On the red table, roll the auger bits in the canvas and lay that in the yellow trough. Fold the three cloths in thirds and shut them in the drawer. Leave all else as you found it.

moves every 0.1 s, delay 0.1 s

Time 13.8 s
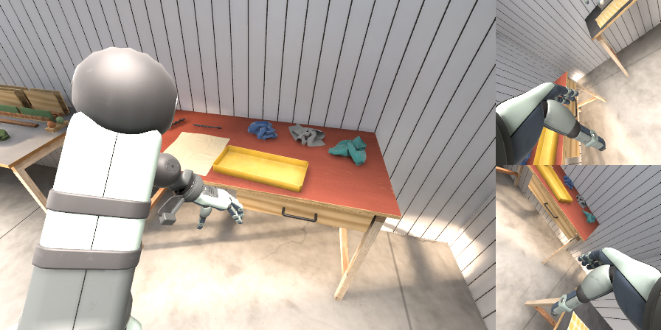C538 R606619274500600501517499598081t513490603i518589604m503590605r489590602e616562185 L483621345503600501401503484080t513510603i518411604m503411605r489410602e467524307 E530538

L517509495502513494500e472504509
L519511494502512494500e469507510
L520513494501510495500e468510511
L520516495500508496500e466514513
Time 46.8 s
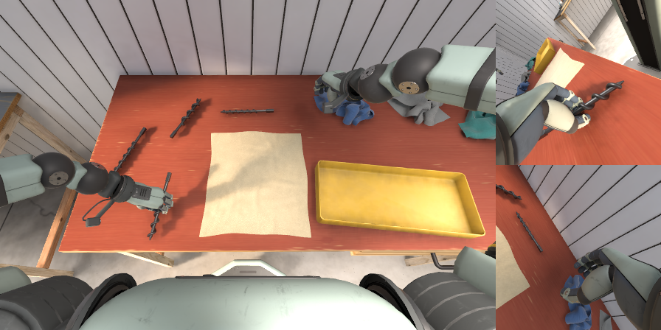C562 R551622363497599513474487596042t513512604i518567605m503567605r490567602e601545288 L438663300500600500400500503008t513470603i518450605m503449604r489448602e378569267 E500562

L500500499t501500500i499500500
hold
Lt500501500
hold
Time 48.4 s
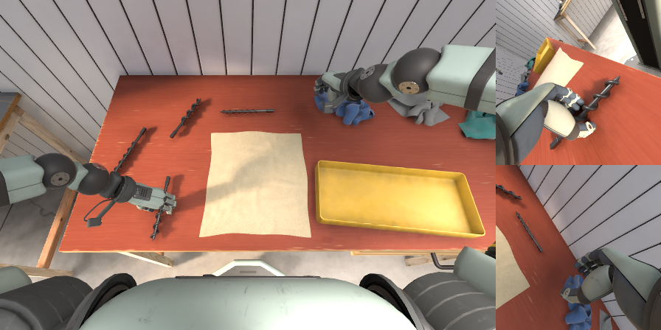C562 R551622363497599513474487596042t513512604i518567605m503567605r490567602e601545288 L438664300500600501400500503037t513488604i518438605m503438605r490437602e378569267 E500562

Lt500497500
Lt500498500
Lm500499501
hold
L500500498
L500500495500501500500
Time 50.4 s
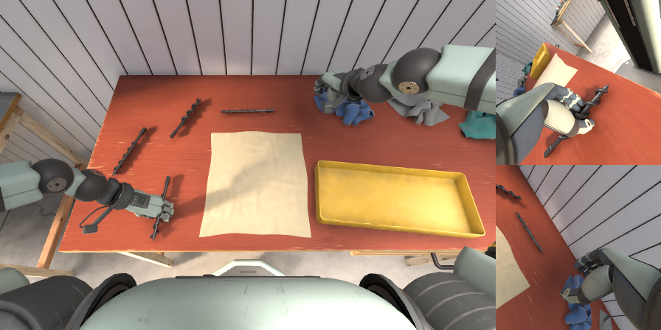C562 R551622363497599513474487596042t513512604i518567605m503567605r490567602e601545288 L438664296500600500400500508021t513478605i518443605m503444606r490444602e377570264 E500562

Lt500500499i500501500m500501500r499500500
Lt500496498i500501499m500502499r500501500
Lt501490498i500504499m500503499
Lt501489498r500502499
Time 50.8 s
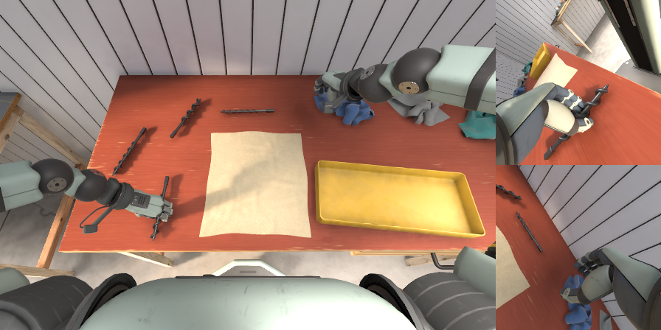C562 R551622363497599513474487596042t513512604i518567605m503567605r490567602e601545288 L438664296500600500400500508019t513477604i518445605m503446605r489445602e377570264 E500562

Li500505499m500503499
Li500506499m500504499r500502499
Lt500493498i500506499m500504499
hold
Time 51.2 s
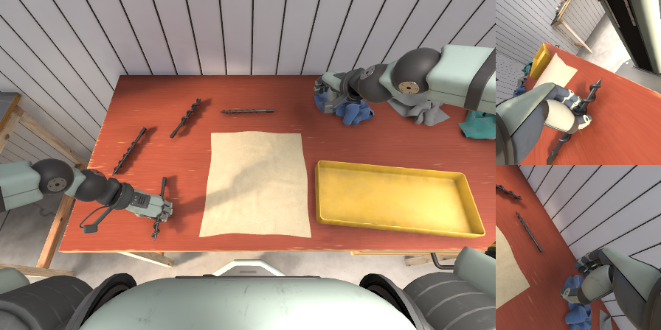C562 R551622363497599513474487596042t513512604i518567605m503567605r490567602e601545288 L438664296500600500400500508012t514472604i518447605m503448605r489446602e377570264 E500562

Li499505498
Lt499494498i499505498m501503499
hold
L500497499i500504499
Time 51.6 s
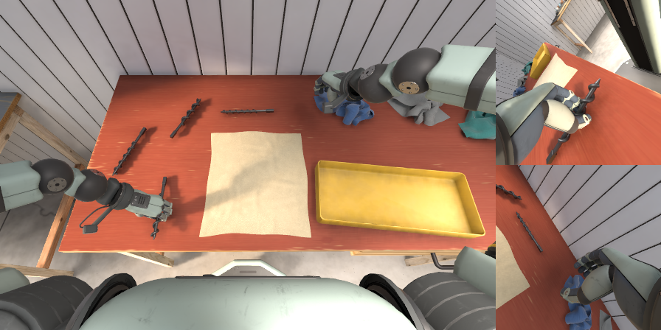C562 R551622363497599513474487596042t513512604i518567605m503567605r490567602e601545288 L438664296500600500400500508009t513471603i517449604m503450605r489447601e377570264 E500562

L500494499
L501492499
L501491498
L500490499
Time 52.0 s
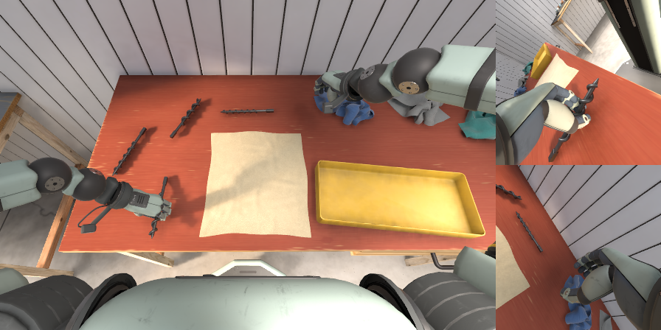C562 R551622363497599513474487596042t513512604i518567605m503567605r490567602e601545288 L438662295500600500400500508008t513471603i517450604m504450605r489447601e377569263 E500562

L500490499t501495499
L500491499
L501492499
L501493499m500503499
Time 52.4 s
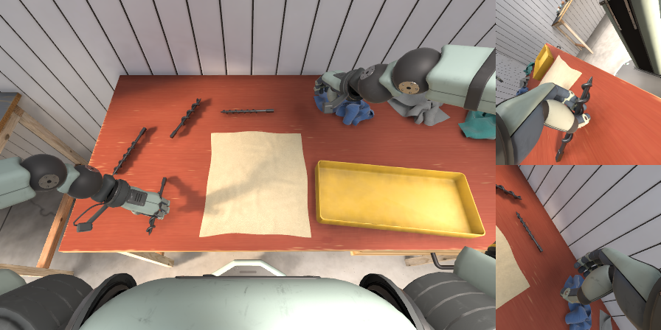C562 R551622363497599513474487596042t513512604i518567605m503567605r490567602e601545288 L437659295500600500400500508006t513470603i517451604m504450605r489447601e376568261 E500562

L500495499t500496499
L500497499
hold
hold
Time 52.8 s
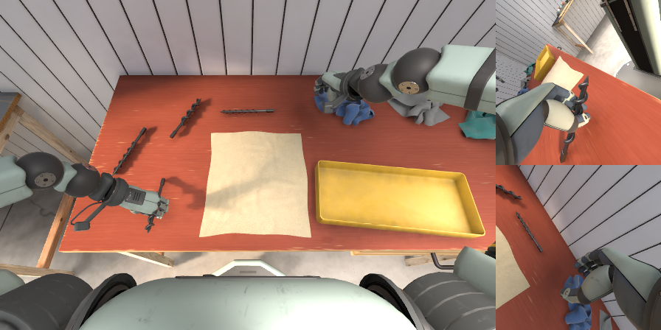C562 R551622364497599513474487596042t513512604i518567605m503567605r490567602e601545288 L438657296500600500400500508005t514469603i517452604m504451605r489447601e376568260 E500562

L500502499
L500505499
L501508499
L501510499
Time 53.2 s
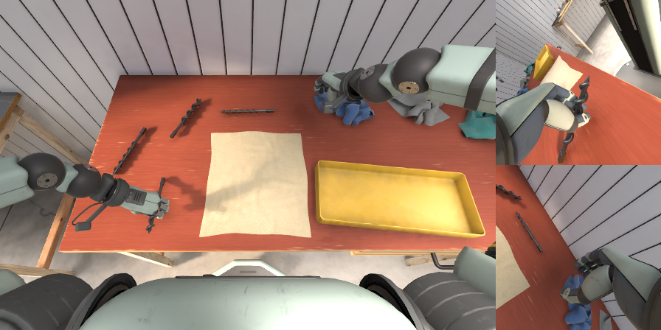C562 R551622364497599513474487596042t513512604i518567605m503567605r490567602e601545288 L438659296500600500400500508004t514469603i517452604m504451605r489447601e376568262 E500562

L501510499i500502500m500503499
L500509499
L500507499
L501505499i500503499
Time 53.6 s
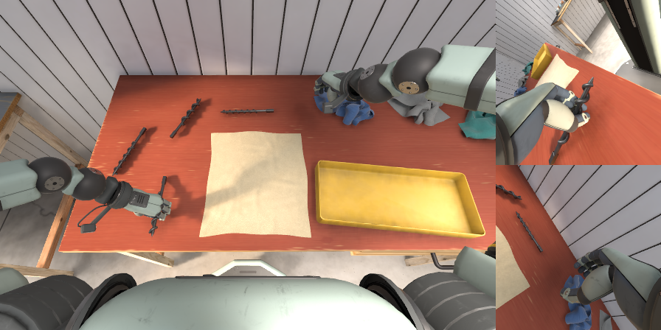C562 R551622363497599513474487596042t513512604i518567605m503567605r490567602e601545288 L437663296500600500400500508003t513468603i517452604m504453604r489447601e377569264 E500562

Li500502499
Lt499499500m500500501r500499500
Li500501500
hold
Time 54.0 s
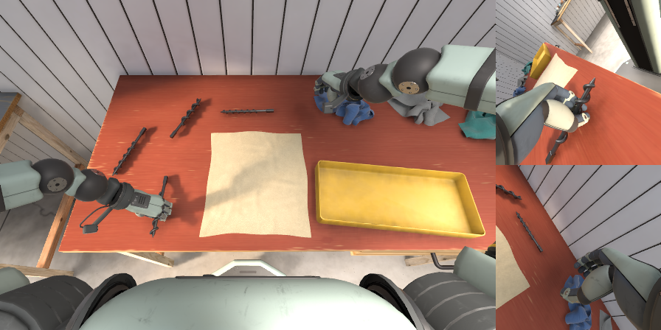C562 R551622363497599513474487596042t513512604i518567605m503567605r490567602e601545288 L438664296500600500400500508003t513469603i518452604m504453605r489447601e377569265 E500562

Lt500498500
L500499499t501492497i500505498m500502498
Lt502486495i499509497m500504498r500501500
hold
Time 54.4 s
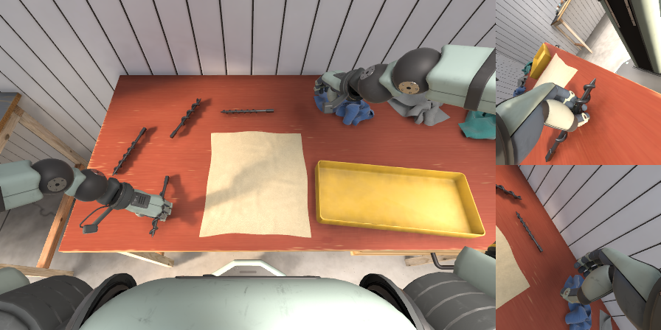C562 R551622363497599513474487596042t513512604i518567605m503567605r490567602e601545288 L438664296500600500400500508000t513465602i518453604m504454604r489446601e377569265 E500562

Li499508497m500503499
Lt501491497i500509497m500503499r500501500
Li500509496
Lr500501500
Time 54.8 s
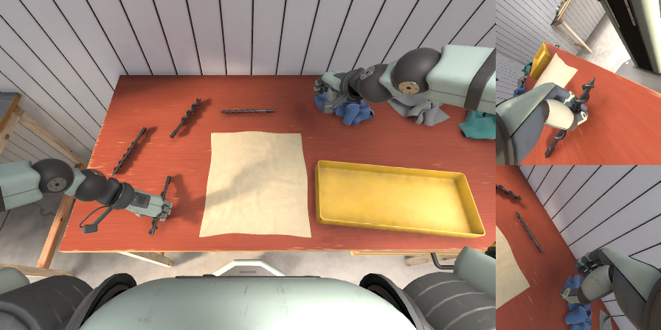C562 R551622363497599513474487596042t513512604i518567605m503567605r490567602e601545288 L438664296500600500400500508000t513464602i518454604m504456604r489447602e377569265 E500562

L500497499r500502500
L500494498
L501491498501500499500
L501490499t502492497i500507498r500502500
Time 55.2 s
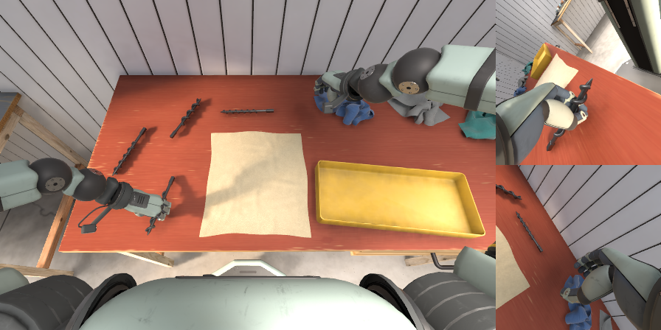C562 R551622363497599513474487596042t513512604i518567605m503567605r490567602e601545288 L438662295500600500400500508000t512463602i517456603m504457603r489448602e377569263 E500562

L500489499500500500500r500502499
L500489499t502492497r500503499
L500489499i499507497m500502499
L501490499t502491496
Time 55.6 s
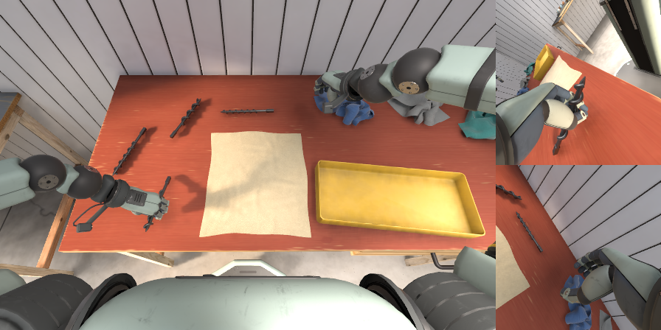C562 R551622363497599513474487596042t513512604i518567605m503567605r490567602e601545288 L438658295500600500400500508000t513463602i518456604m504457603r489450601e376568261 E500562

L500493499i499507497m500503499
L500495499
L500496499t502491497
Li499508497
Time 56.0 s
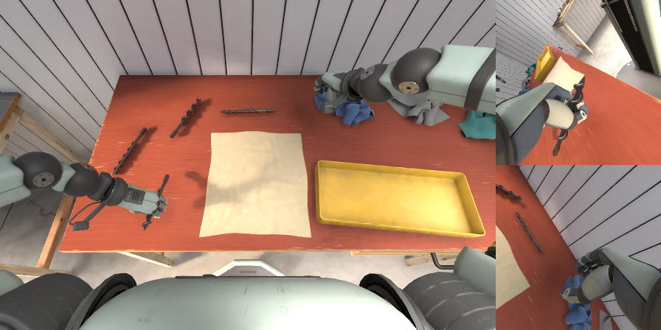C562 R551622364497599513474487596042t513512604i518567605m503567605r490567602e601545288 L437656295500600500400500508000t513463602i518456604m504458603r489450601e376568259 E500562

L501499499
hold
L501499499t503490496m500503499
L505497501500497500500
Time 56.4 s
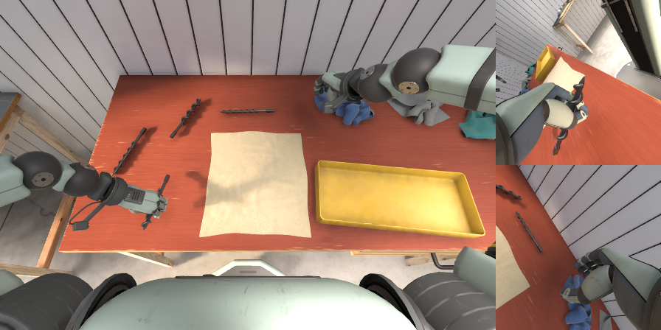C562 R551622363497599513474487596042t513512604i518567605m503567605r490567602e601545288 L438656295500600500400500508000t512463603i518457604m504458603r489450601e376568259 E500562

L511494503501493500500
L517492505501490500500i499509496e500501502
L520491506500487500500e501502504
L522493505500486500500
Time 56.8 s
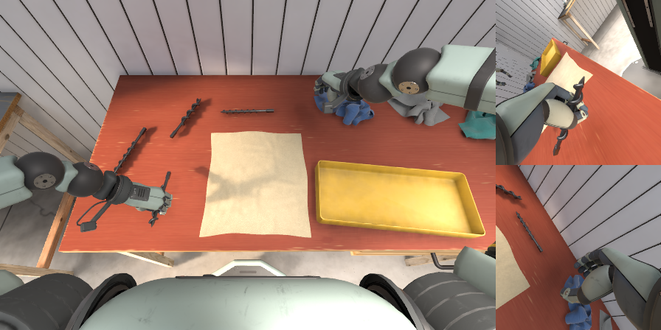C562 R551622364497599513474487596042t513512604i518567605m503567605r490567602e601545288 L444654298500600500400500494000t513463603i517457604m503459603r489450601e376568260 E500562

L523495504500486500500r501502499
L524497503500486500500
L524498502500486500500
L524499501501486499500r500501500
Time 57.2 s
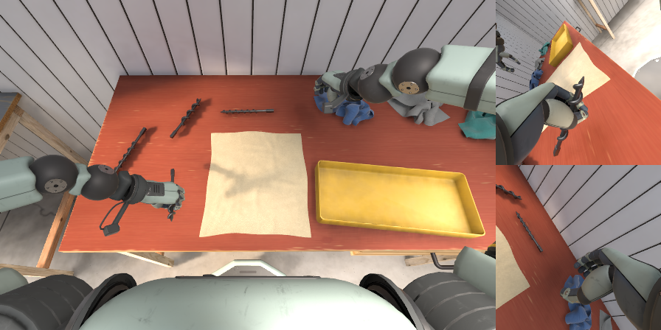C562 R551622364497599513474487596042t513512604i518567605m503567605r490567602e601545288 L453653300500600500403500474000t513463603i517457604m503459603r490451601e378568265 E500562

L524499500501486499500
L524500500500486500500
L523500501500486500500r500502499
L523500502500486500500
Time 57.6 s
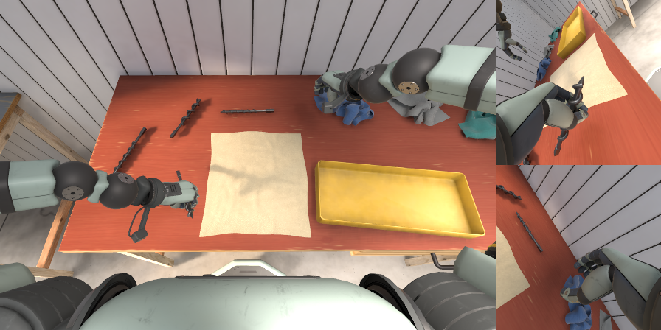C562 R551622363497599513474487596042t513512604i518567605m503567605r490567602e601545288 L463653300500600500411500455000t513463603i517457604m503459603r490451601e382568275 E500562

L523499501500486500500
L524499501500486500500
L524500500501486500500
L524500500501486500500
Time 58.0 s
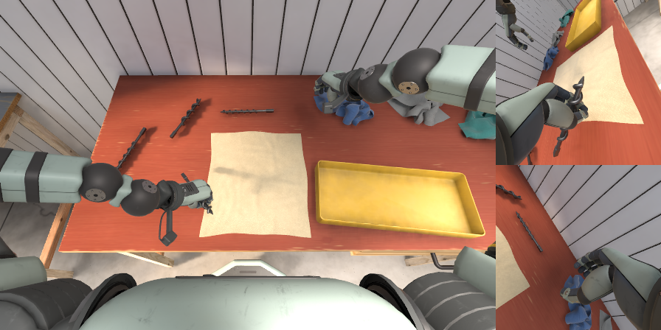C562 R551622363497599513474487596042t513512604i518567605m503567605r490567602e601545288 L472653301500600500421500438000t513463603i517457604m503459603r490451601e391568287 E500562

L523500501500486500500
L523500501500486500500
L524499501500486500500e555490536
L523500501500486500500e566485533
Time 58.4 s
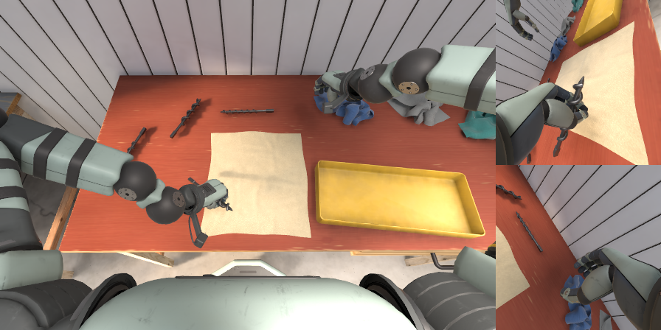C562 R551622363497599513474487596042t513512604i518567605m503567605r490567602e601545288 L482653302499600500435500424000t513463603i517457604m503459603r490451601e410565302 E500562

L523500501500486500500e578480528
L523500501500486500500e587480521
L524499500500485500500e586486510
L524499500500485500500e578491501
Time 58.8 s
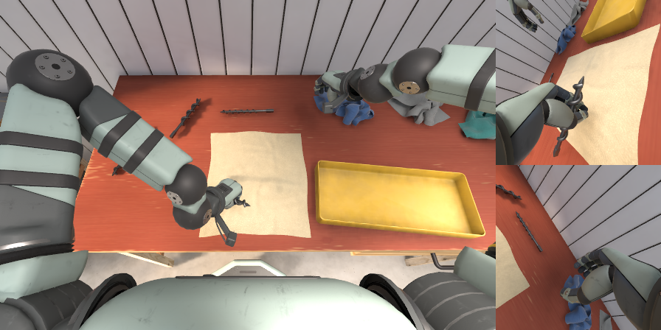C562 R551622363497599513474487596042t513512604i518567605m503567605r490567602e601545287 L491653303500600500451500413000t513463603i517457604m503459603r490451601e443558311 E500562

L523499501500485500500e567495494
L522500501500485500500
L521500500500485499500
L521501501501485499500
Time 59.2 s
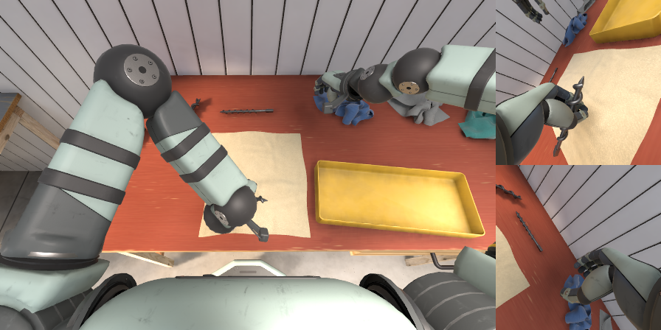C562 R550622363496599513474487596042t513512604i518567605m503567605r490567602e600545288 L501653304500600500470500405000t513463603i517457604m503459603r490451601e467557308 E500562

L522503501501486500500e535503488
L521507500500487500500
L519511499500488500500t503490496e521517493
L514516499500490500500e512528498
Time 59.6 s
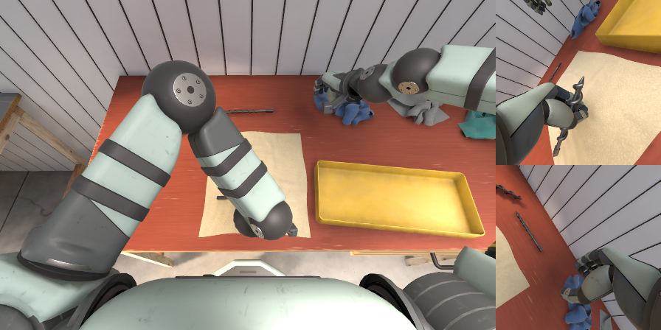C562 R550622363496599513474487596042t513512604i518567605m503567605r490567602e600545288 L510657305500600501489501401000t513463603i517457604m503459603r490451601e479561304 E500562

L508517500500493500500e505530501
L504514500500496500500e500521501
L502510499500498500500
L501505498r500499501
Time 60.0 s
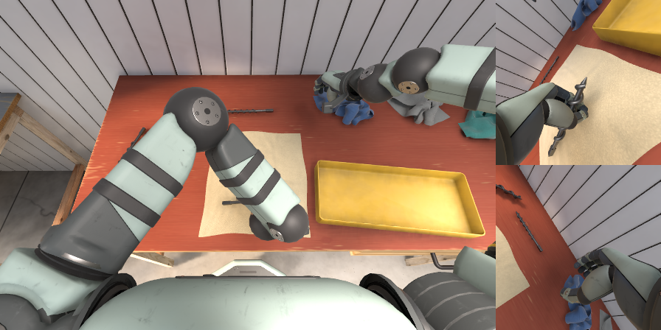C562 R550622363496599513474487596042t513512604i518567605m503567605r490567602e600545288 L513663305500600500497500400000t513463603i517457604m503459603r490452600e481570303 E500562

hold
hold
Lr500501500
hold
hold
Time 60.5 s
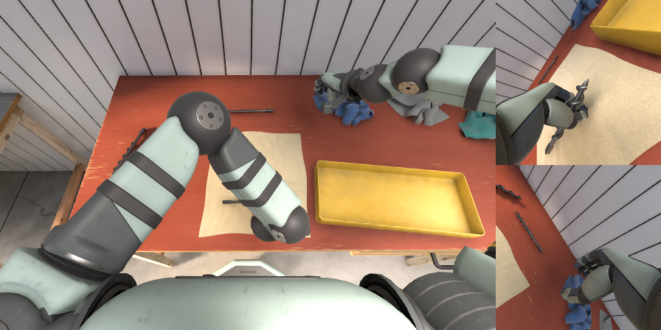C562 R550622363496599513474487596042t513512604i518567605m503567605r490567602e600545288 L513664305500600500497500400000t513463603i517457604m503459603r490452601e482571303 E500562

hold
L498499499
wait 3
L499500499t501495498i500505498m500501499
Lt499500500i500501500m500501500
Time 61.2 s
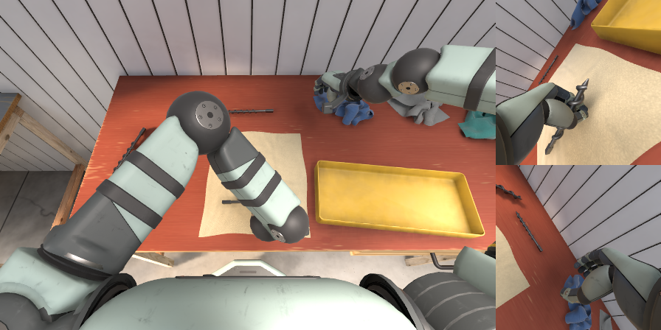C562 R550622363496599513474487596042t513512604i518567605m503567605r490567602e600545288 L513664305500600500497500400000t513463603i517457604m503459603r490452601e481571303 E500562

Lt500501500i500499500m500499500r500499500
Lm500499500
Lt501501500i500499500m500498500r500498500
Li500499500m500498500r500498500
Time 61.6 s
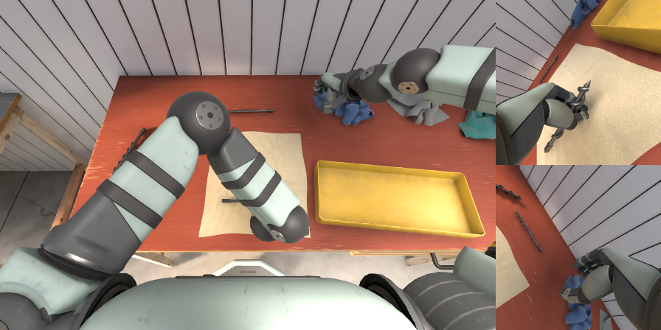C562 R550622363496599513474487596042t513512604i518567605m503567605r490567602e600545288 L513664305500600500497500400000t512465603i518455604m503458604r490451601e481571303 E500562

Lt500505500i500495500m500495500r500494500
Lt500512501i500488500m500489501r500491500
Lt500519500i500484500m500486501r500490500
Lt500519501i500485501m500484501r500488501
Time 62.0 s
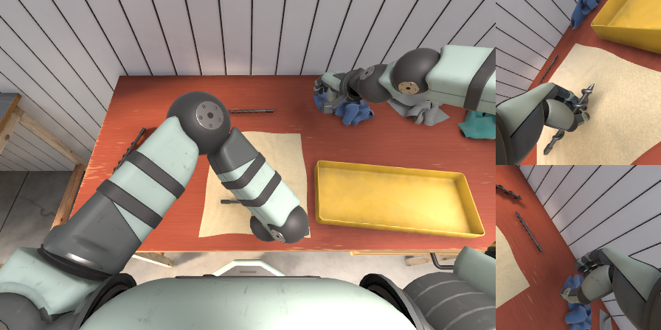C562 R550622363496599513474487596042t513512604i518567605m503567605r490567602e600545288 L513664305500600500497500400012t513473604i518447604m503449604r490444601e481571303 E500562

Li500492501m500486500
Lt500504501m500492501r500496500
Lt500499500m500498500
Lm500502500r500501500
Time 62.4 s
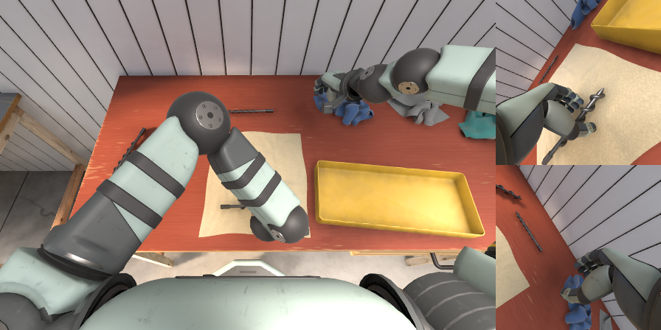C562 R550622363496599513474487596042t513512604i518567605m503567605r490567602e600545288 L513664305500600500497500400039t513487605i518436605m503434605r490435602e481571303 E500562

Lm500502500
Lt500499500
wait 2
L497489500t500501500i500499500m500499500r500499500e497489501
L495478500e496479501
